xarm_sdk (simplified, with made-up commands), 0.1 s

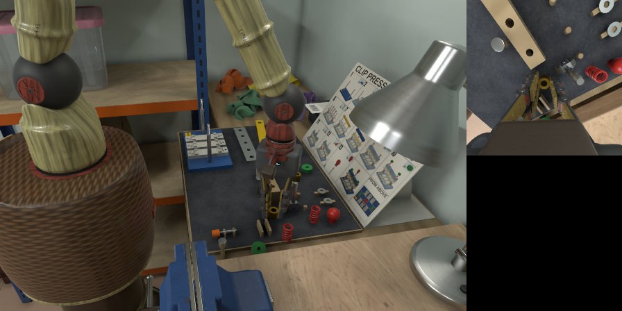R 501 -130 -4, 0 0 -100, 88 -47 0, 21. Camera 309 -720 551, 13 83 -55, 99 -15 0
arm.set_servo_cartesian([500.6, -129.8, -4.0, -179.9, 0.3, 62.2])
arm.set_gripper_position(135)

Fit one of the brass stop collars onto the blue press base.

arm.set_servo_cartesian([500.9, -129.8, 6.2, -179.9, 0.2, 62.2])
arm.set_gripper_position(75)
